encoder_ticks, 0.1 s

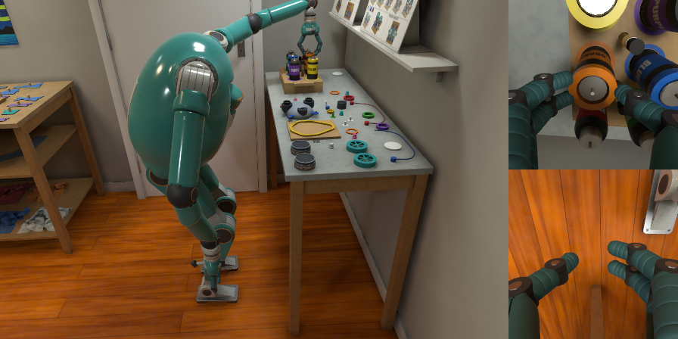R joints 8 36 -61 65 4 -28 -25, 41 -310 314, -1 -1 -100, -1 100 -1, 30, tips 0 -24 145, 12 23 147, -12 23 147. L joints 89 85 -47 58 87 -103 -6, 538 568 988, 3 1 -100, -100 1 -3, 40, tips 0 30 145, 12 -28 146, -12 -27 146. Torso joints 411. Base. Camera 211 -1323 1435, 1 86 -51, 100 -3 -4
2134,2454,1353,2790,2094,1728,1764,30,0,-24,145,12,23,147,-12,23,147,3056,3018,1515,2706,3036,879,1984,40,0,30,145,12,-28,146,-12,-27,146,411,0,0,2048

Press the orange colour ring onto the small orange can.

2134,2454,1353,2790,2094,1728,1764,29,0,-24,146,12,23,147,-12,23,147,3046,3019,1516,2711,3038,886,1986,26,0,0,133,12,-3,138,-12,-3,138,411,0,0,2048
